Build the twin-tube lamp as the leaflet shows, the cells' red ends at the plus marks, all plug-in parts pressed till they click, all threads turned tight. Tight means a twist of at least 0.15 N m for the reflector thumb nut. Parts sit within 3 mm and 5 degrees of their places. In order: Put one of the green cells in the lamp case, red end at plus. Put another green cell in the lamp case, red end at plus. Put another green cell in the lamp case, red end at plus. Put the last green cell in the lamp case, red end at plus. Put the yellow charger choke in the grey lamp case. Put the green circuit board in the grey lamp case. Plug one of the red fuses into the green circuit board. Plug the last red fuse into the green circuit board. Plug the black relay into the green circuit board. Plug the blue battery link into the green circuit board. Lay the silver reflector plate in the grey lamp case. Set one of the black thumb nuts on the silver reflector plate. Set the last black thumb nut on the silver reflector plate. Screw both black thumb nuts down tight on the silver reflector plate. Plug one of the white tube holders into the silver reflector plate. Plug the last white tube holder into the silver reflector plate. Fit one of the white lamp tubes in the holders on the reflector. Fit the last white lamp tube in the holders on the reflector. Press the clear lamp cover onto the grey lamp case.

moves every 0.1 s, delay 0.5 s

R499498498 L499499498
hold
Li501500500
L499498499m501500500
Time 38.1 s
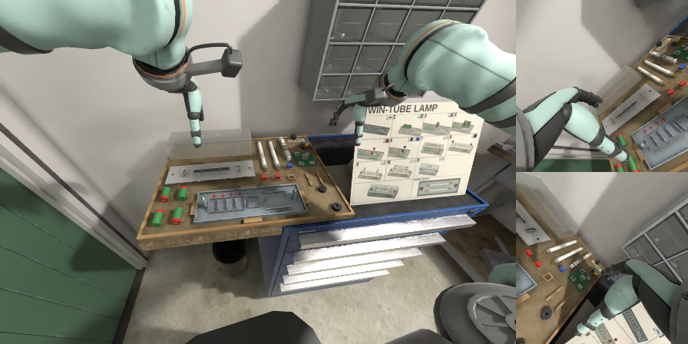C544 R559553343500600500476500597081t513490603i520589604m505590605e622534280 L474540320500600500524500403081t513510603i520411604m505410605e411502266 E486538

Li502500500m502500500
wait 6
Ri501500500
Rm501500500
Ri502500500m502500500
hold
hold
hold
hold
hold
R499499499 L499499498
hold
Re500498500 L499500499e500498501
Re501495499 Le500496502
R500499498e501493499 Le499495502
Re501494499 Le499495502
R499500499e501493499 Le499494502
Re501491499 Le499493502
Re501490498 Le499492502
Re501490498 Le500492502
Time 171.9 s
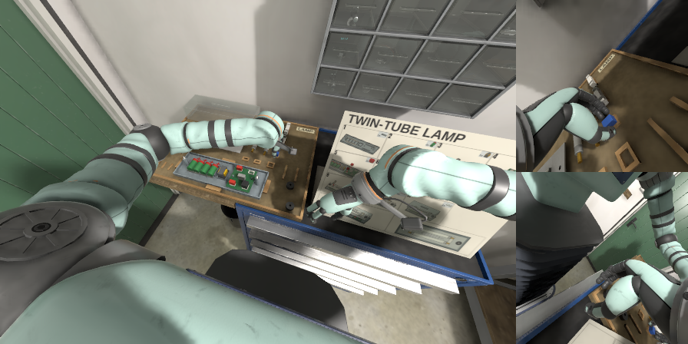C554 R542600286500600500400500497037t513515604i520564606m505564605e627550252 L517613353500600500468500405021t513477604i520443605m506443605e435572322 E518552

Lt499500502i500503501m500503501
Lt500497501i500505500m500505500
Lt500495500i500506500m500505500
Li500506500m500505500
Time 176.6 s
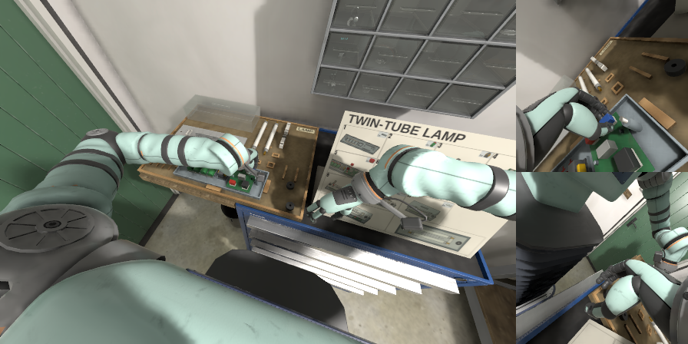C554 R542600286500600501400500497037t513515604i520564606m505564605e627550252 L496611331500600501468501405007t512470604i520450605m505450605e413569315 E518552

L499502498
L499500498
L499498499
L499497499
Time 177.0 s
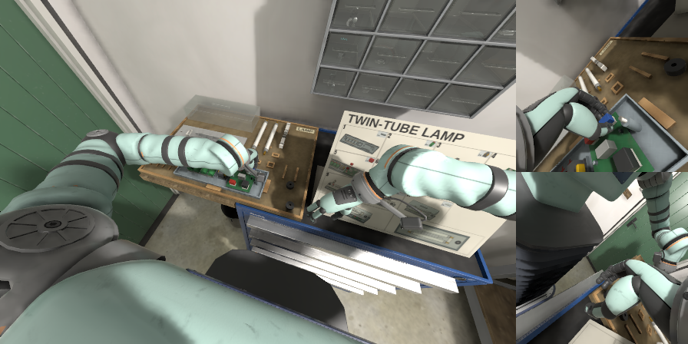C554 R542600287500600501400500497037t513515604i520564606m505564605e627550253 L496611332500600501468501405007t512470604i520450605m505450604e413570316 E518552

L499496498
hold
L500497499
hold
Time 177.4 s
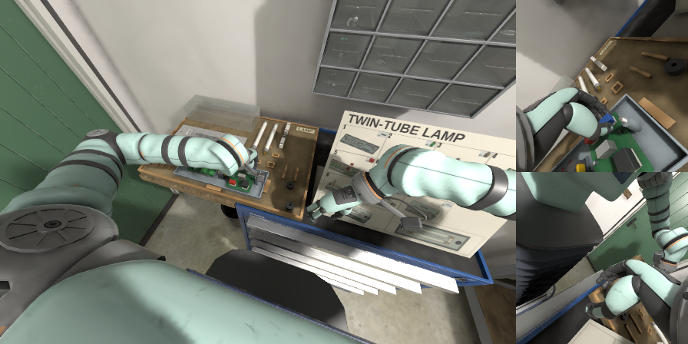C554 R542600287500600500400500497037t513515604i520564606m505564605e627550252 L496611331499600500468500405008t512470604i520450605m505450605e413569316 E518552

hold
hold
L500500499t501490497i499505499m500505498
L500501499t499500500i500501500m500501500
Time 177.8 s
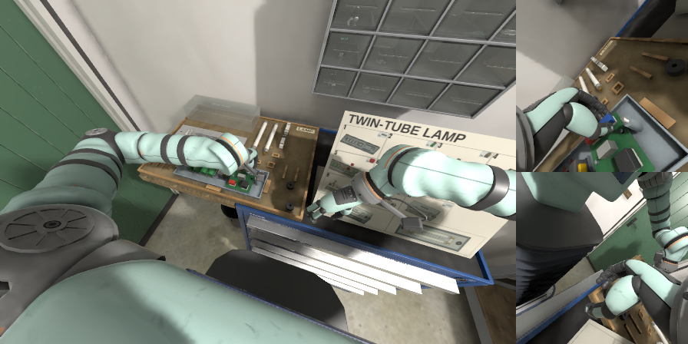C554 R542600286500600500400500497037t513515604i520564606m505564605e627550252 L495610331499600500468500405008t512470604i520450605m505450605e413569316 E518552

Lt500501500i500499500m500499500
Lt500501500i500498500m500498500
L499497498t500501500i500498500m500498500
L499494498t500502500i500497500m500497500
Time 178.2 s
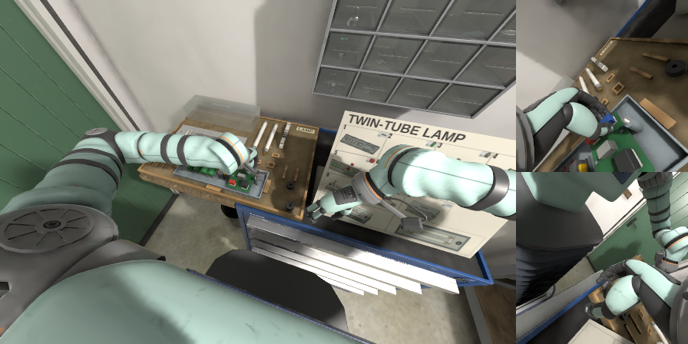C554 R542600286500600500400500497037t513515604i520564606m505564605e627550252 L496610331499600500468500405008t512470604i520450605m506450605e414569316 E518552

L500489499t500509500i500492500m500492500
L498485501500501500500t501513500i500488500m500488500
L485484508500505500500i500491500m500491500
L470484516500509500500
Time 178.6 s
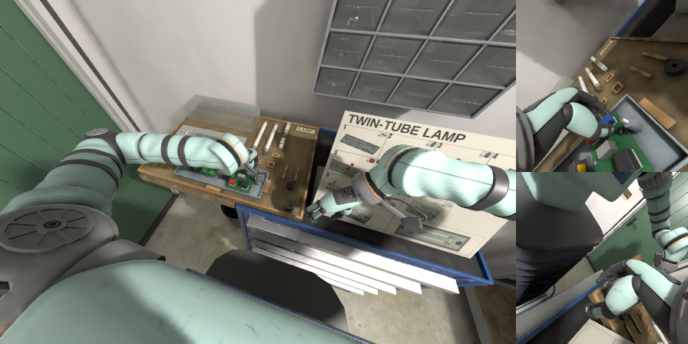C554 R542600286500600500400500497037t513515604i520564606m505564605e627550252 L495610331499600500468500405013t512473605i520448605m506447605e413569315 E518552

L460489521500512500500
L456494523500515500500
L456496523500516499500
L456496524500516499500
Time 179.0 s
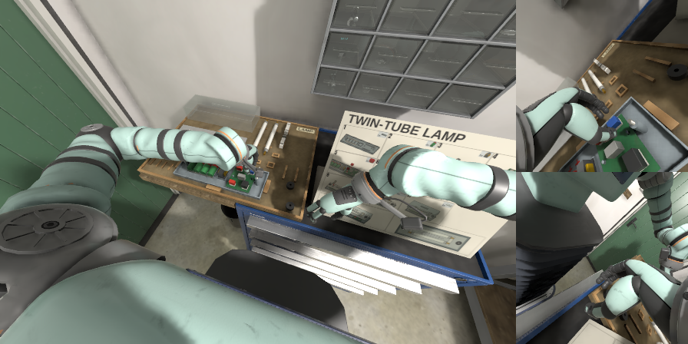C554 R542600286500600500400500497037t513515604i520564606m505564605e627550252 L493605333499600500465500406034t513483605i520437605m506437605e409564315 E518552

L457496524500516500500
L458496524500516500500
L459495524500516500500
L461495523501514500500
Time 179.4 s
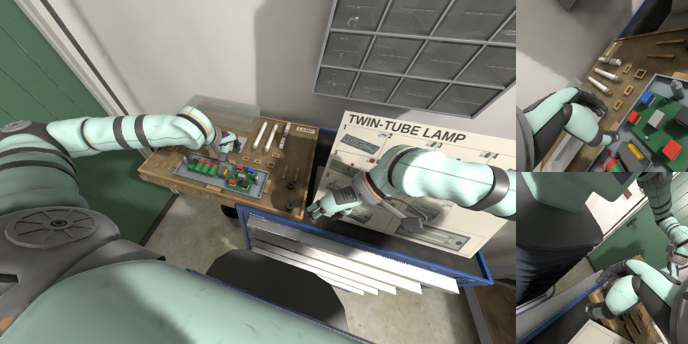C554 R542600286500600500400500497037t513515604i520564606m505564605e628550252 L475602343500600500446500416037t513486605i520436605m506436605e391552302 E518552

L469497517501511500500
L480497510501507500500
L491497504500503500500
hold
